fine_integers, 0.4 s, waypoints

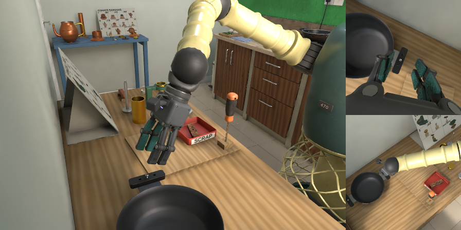R 922 68 149, 45 5 -89, 14 -99 2, 55. Base. Camera 1088 576 531, -36 -81 -46, -92 40 0
92200,6822,14949,-30312,-2218,-7270,5466,0,0,0

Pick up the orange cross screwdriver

82730,3494,19680,-29431,-7989,-4328,5814,-12,1,3
